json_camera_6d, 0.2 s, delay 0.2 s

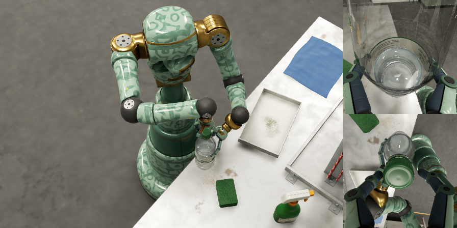R 120 62 1743, 4 48 87, -92 -31 22, 44, tips 0 -27 96, 0 28 97. L 128 121 1852, -71 68 19, -56 -71 42, 67, tips 0 38 97, 0 -39 97. Camera 2766, -4 -48 -87
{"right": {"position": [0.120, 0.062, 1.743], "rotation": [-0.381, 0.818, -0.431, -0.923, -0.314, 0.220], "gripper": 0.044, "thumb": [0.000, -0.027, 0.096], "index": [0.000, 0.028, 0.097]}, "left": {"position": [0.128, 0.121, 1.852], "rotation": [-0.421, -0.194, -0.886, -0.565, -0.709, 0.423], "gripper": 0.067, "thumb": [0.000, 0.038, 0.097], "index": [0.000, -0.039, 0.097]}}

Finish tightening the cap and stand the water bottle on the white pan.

{"right": {"position": [0.119, 0.063, 1.742], "rotation": [-0.381, 0.818, -0.431, -0.923, -0.314, 0.220], "gripper": 0.024, "thumb": [0.000, -0.014, 0.094], "index": [0.000, 0.009, 0.092]}, "left": {"position": [0.128, 0.122, 1.853], "rotation": [-0.422, -0.193, -0.886, -0.564, -0.709, 0.423], "gripper": 0.052, "thumb": [0.000, 0.009, 0.094], "index": [0.000, 0.007, 0.085]}}
